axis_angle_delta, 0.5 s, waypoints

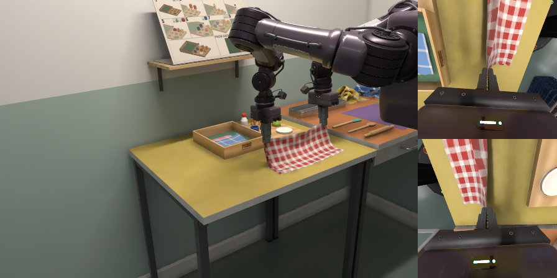R 497 -111 97, -8 -2 -100, 100 0 -8, 2. L 495 179 96, -8 2 -100, -100 0 8, 2. Base. Camera -388 918 539, 81 -46 -35, -51 -86 -6

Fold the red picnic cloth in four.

right position: 2.7 -0.1 -2.8; rotation: 0.08 1.00 0.01 3.1; gripper: 0.0
left position: 2.7 0.0 -2.9; rotation: 0.03 1.00 -0.02 3.1; gripper: 0.0
base: 0.0 0.0 0.0
